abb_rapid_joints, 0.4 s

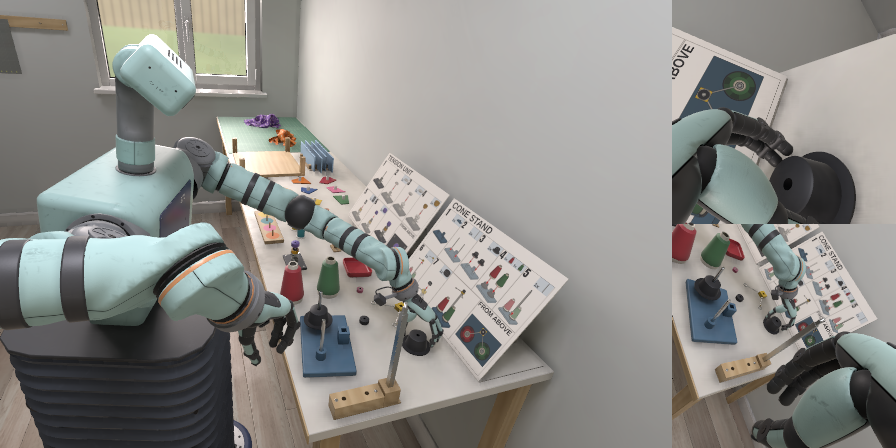R joints 72 132 -57 131 156 -61 -16, 330 -338 311, 0 1 -100, 70 72 0, 22, tips 13 22 105, 20 57 105, 5 57 105. L joints 72 17 -56 52 62 -60 43, 658 2 30, 0 0 -100, -92 40 -1, 58, tips 13 -3 105, 20 -74 105, 5 -74 105. Torso joints 236. Base. Camera 376 -724 701, 7 89 -46, 100 -3 8
T_ROB_R: MoveAbsJ [72.4,132.4,-56.9,131.1,156.1,-60.7,-16.4], vmax, fine, tool0;
T_ROB_R: g_MoveTo 22.0;
T_ROB_R: Set_thumb [12.7,22.2,104.9];
T_ROB_R: Set_index [20.2,56.6,105.1];
T_ROB_R: Set_middle [5.3,57.0,104.8];
T_ROB_L: MoveAbsJ [72.3,16.7,-56.0,51.6,61.8,-60.0,42.6], vmax, fine, tool0;
T_ROB_L: g_MoveTo 58.3;
T_ROB_L: Set_thumb [13.2,-2.9,104.8];
T_ROB_L: Set_index [20.2,-73.7,105.2];
T_ROB_L: Set_middle [5.5,-73.8,105.4];
Set_torso [235.8];
Set_base [0.0,0.0,0.0];

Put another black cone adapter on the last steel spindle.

T_ROB_R: g_MoveTo 22.4;
T_ROB_R: Set_thumb [12.7,22.3,105.0];
T_ROB_R: Set_index [20.0,57.0,105.1];
T_ROB_R: Set_middle [4.9,57.0,105.0];
T_ROB_L: g_MoveTo 45.7;
T_ROB_L: Set_thumb [12.7,-8.3,104.8];
T_ROB_L: Set_index [20.1,-65.5,105.3];
T_ROB_L: Set_middle [5.4,-65.7,105.4];
